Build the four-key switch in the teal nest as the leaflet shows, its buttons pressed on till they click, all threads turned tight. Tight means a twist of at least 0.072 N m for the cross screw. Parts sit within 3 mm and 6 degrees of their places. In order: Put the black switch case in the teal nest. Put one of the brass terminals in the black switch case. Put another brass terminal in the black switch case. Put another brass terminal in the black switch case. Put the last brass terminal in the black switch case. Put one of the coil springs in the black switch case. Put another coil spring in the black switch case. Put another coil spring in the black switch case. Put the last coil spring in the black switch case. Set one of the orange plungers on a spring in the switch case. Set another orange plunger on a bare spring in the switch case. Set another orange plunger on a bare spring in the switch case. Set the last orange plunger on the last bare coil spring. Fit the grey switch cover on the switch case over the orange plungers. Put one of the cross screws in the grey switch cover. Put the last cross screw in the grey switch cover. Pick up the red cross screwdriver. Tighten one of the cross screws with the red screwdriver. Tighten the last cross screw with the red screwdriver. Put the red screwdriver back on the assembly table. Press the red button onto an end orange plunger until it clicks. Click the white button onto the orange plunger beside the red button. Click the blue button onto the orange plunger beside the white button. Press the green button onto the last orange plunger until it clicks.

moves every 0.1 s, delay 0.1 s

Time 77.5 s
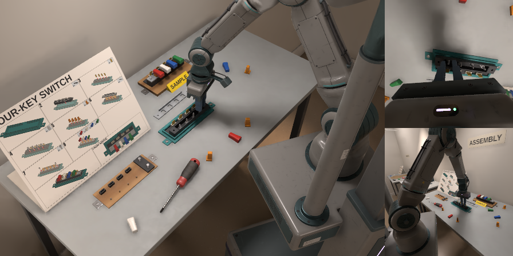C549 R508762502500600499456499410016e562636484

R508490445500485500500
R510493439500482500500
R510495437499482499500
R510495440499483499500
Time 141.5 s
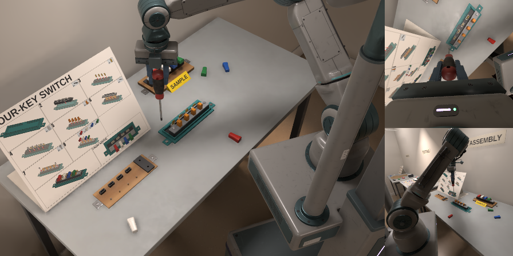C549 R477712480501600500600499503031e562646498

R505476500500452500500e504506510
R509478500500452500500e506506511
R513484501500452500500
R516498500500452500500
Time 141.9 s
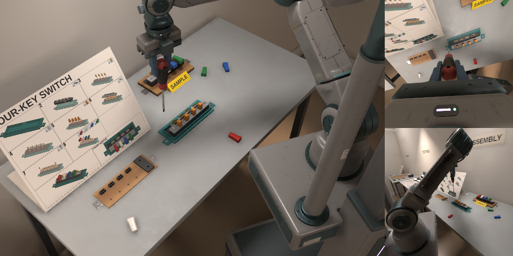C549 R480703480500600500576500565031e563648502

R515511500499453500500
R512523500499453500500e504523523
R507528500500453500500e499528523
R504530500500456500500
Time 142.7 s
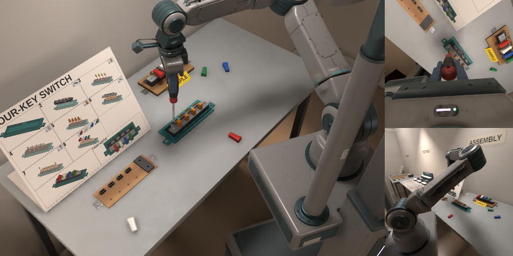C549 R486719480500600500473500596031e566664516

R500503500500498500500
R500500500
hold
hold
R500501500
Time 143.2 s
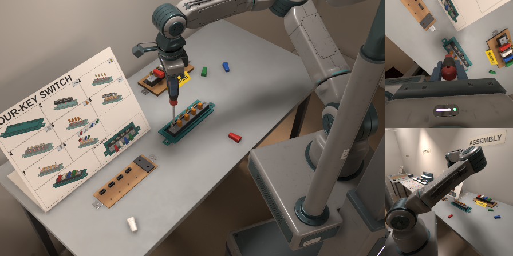C549 R486721480500600500470500596031e565665517

R501503500
R501504499
R501503500
R500503500
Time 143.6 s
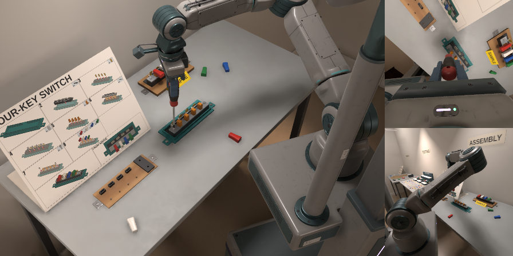C549 R486722480500600500471500596031e565665517

R500504500
hold
hold
hold
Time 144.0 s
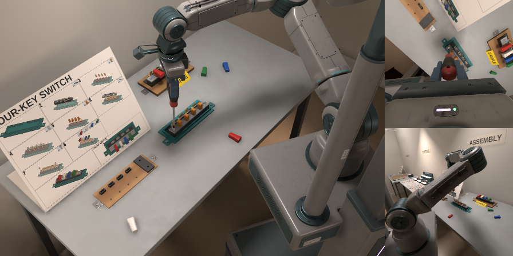C549 R486722480500600500471500596031e565666517

R500503500500519499500e500498498
R499503500500539499500
R499503500500554499500
R500503500500560500500e504479488
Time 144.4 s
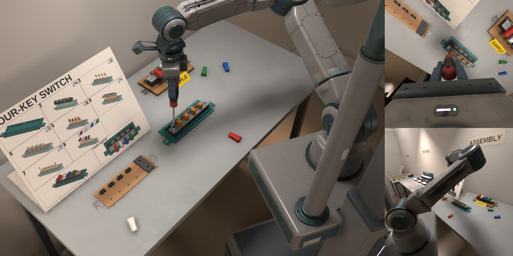C549 R486722480500600500504500600031e566664516

R500503500500564500500
R500503500500564500500
R500503500500564500500
R501503500500564500500e503478481
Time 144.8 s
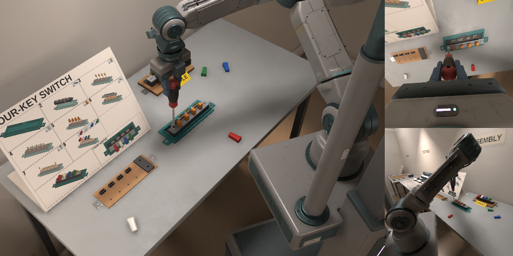C549 R486723480501600500580500560031e567654510

R501503500500564500500
R500503500500564500500
R500503500500564500500
R500503500500564500500e500482477
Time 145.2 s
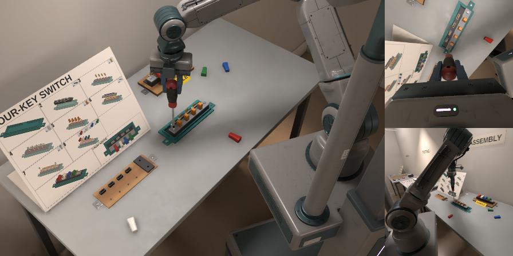C549 R486723480501600499597499475031e569645501

R500503500500564500500
R500503499500564500500
R500503499500564500500
R500504499500564500500e497487478
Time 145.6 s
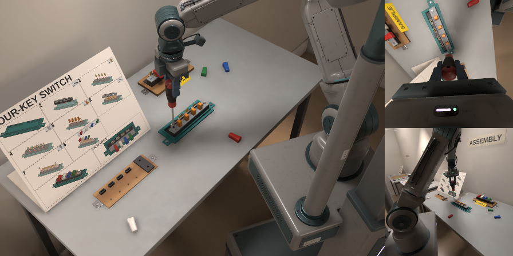C549 R487723480501600499542499409031e569637491

R500504499500564500500e497490480
R500503499500564500500e496491480
R500503499500565500500
R500503500500565500500
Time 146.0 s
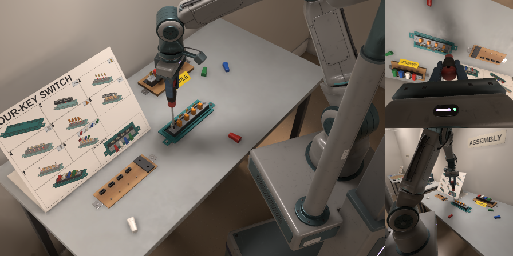C549 R487723480501600499455500411031e568632482

R500503500500564500500
R499504500500564500500
R499504499500564499500
R499503500500564500500e496498488
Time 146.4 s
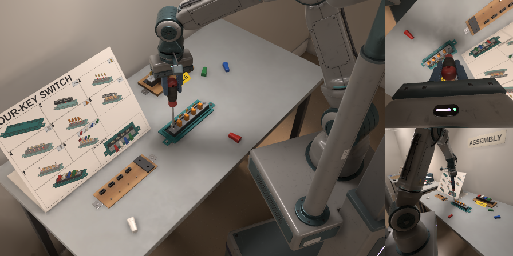C549 R486723480501600499402500480031e566629474

R500503500500564500500
R500504500500564500500
R500504500500564500500
R499503500500563500500
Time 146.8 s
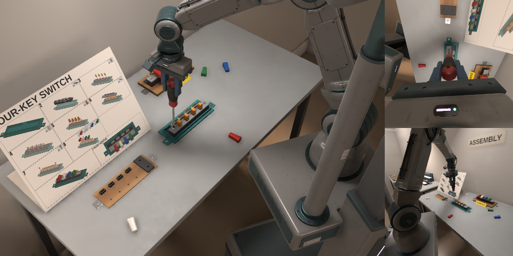C549 R486723480501600499423501563031e565628468

R500503500500559500500
R500503500500550500500
R500500500
R500497500500502500500
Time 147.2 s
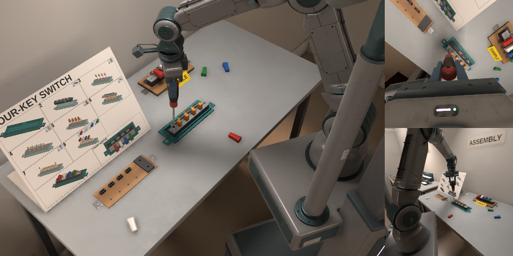C549 R486723480500600499487501599031e563627463

R500496500500478500500
R500497499500461500500
R500499500500449500500e503502513
R500500500499443500500
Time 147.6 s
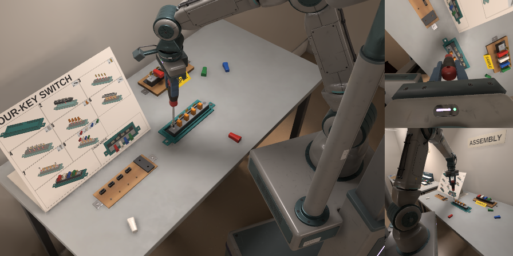C549 R486722480501600499453501588031e564627464

R501500500499440500500
R501500499500439500500
R501500500500439500500
R501500501500439500500
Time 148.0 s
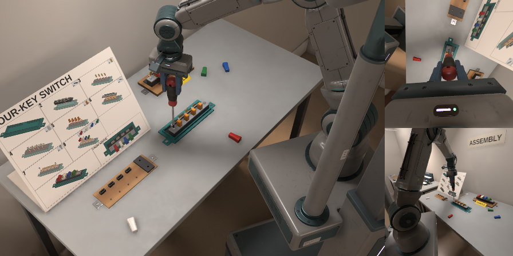C549 R486722479501600499403501523031e565628469

R501500501500439500500e504504516
R501499500500439500500
R501499500500439500500
R501500500499439500500
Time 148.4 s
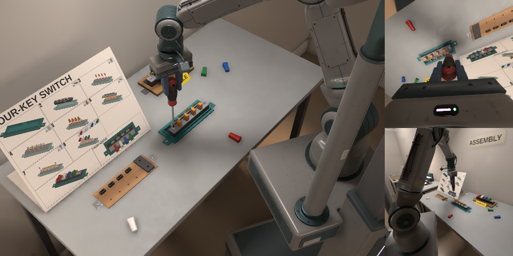C549 R486722480501600499419500441031e567630475

R501500500500440500500e503507520
R500500501500440500500
R500500501500439500500
R500500501500439500500
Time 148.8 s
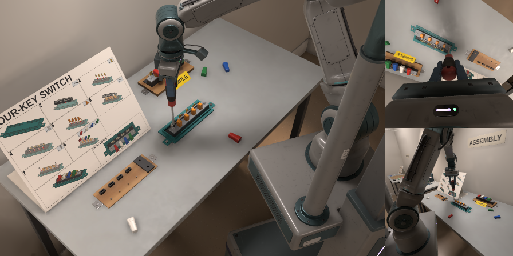C549 R487722480501600499492499400031e568632483

R500500500500439500500e502513524
R500500500499439500500
R499500501499439500500
R499500501500439500500
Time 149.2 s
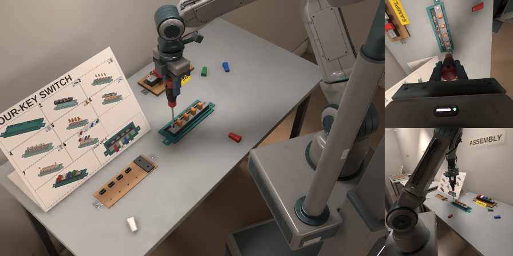C549 R486722480501600499571499429031e569637492

R500499500500439501500e500519523
R500500500500439501500
R500500500500440500500
R500500499500440500500e496523521
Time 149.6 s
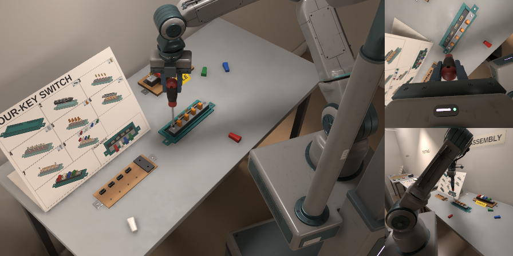C549 R486722480500600500600500508031e569645501

R499500499500439500500
R500500500500439500500
R500499499500439500500e495524518
R500500499500440500500
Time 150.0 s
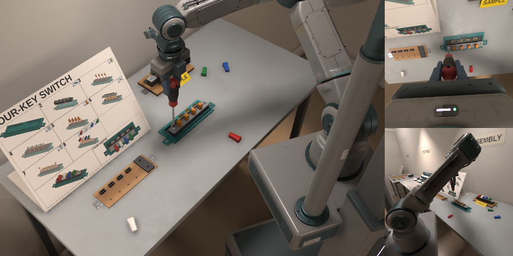C549 R486722480501600500559500580031e568654509

R500501500499444500500
R500500500499452500500
R500499499500471500500
R501500500500489500500
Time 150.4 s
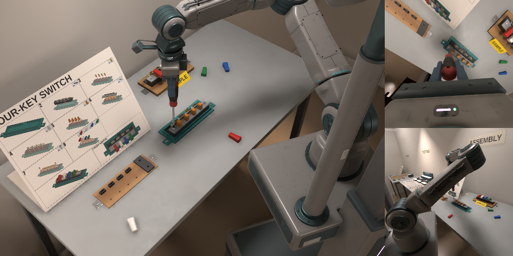C549 R486722480500600499490501599031e566663515

R501500499500498500500
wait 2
R500500500
R500501501
R500504501e498505503
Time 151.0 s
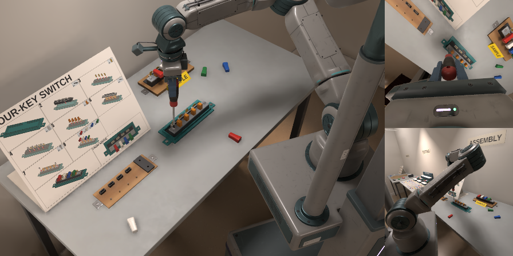C549 R486722480500600500486501599031e566663516

R500505500500503500500
R500504500500519500500
R500503500500537500500
R500503500500552500500e504482489
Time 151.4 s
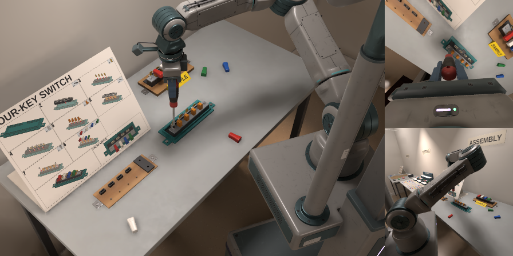C549 R486723480500600500496501600031e566663516

R500503500500559500500
R500503500500563500500
R500503500500563500500e504477482
R500503500500563500500
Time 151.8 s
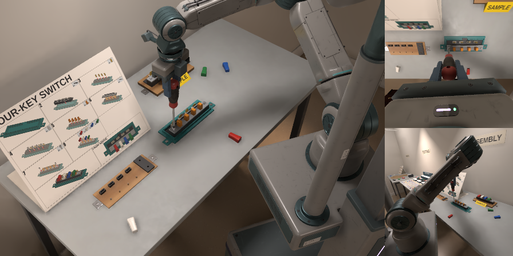C549 R486723480500600499567500574031e567655510

R500503500500563500500
R500503500500564500500e502478479
R500503500500564500500
R500503500500563500500
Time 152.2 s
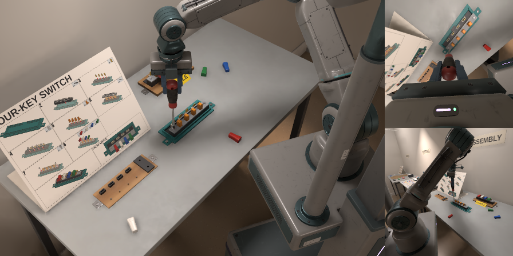C549 R486723480501600499600499494031e569645502

R500503500500563500500
R500503499500563500500e499484477
R500503500500563500500
R500503499500563500500
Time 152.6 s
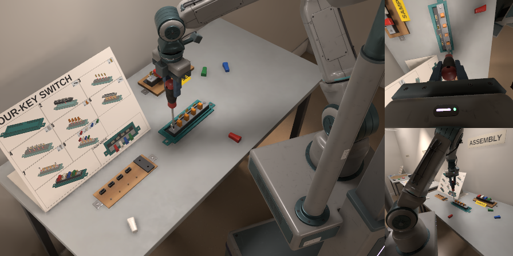C549 R487723480501600499559499419031e568638492

R500503499500564500500
R500503499500564500500e497490479
R500503500500563500500
R500503500500563500500
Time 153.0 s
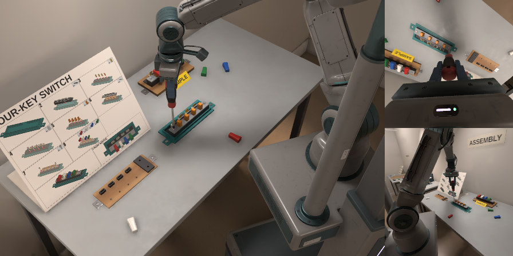C549 R487723480501600499475500403031e567632482

R500503500500563500500
R500503499500564500500
R499503500500564500500e496497486
R499503500500563499500
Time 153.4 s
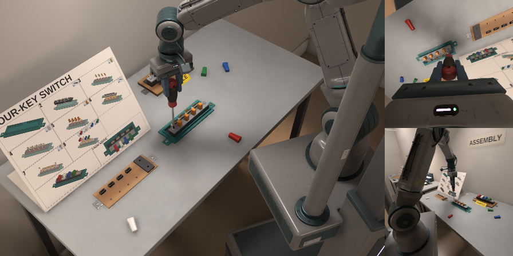C549 R487723480500600499409500458031e566629474

R499503500500563500500
R500503500500563500500
R500503500500563500500
R499503500500563500500
